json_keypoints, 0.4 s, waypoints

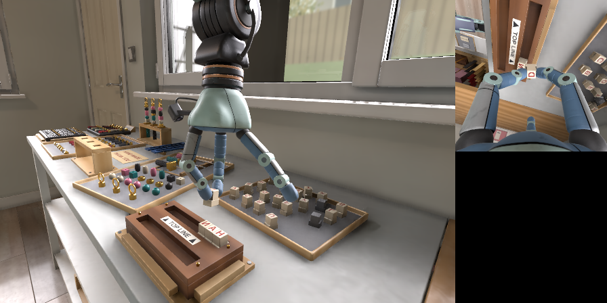R 412 -48 855, -13 -7 -99, 95 -28 -10, 80, tips 0 -16 146, 14 8 147, -97 56 127. Base. Camera 183 -297 1003, 69 68 -25, 71 -71 2
{"arm": {"points": [427.2, -39.3, 973.3, 363.8, -34.1, 859.9, 459.5, -62.3, 849.4], "thumb": [0.0, -15.7, 145.7], "index": [14.1, 8.3, 146.9], "middle": [-97.5, 56.0, 126.9]}, "base": [0.0, 0.0, 0.000]}

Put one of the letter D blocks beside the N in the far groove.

{"arm": {"points": [407.3, -29.6, 964.6, 345.9, -16.9, 851.5, 428.6, -65.0, 842.1], "thumb": [0.0, -13.5, 145.4], "index": [11.6, 5.2, 145.5], "middle": [-97.8, 55.7, 126.3]}, "base": [0.1, 0.0, 0.000]}
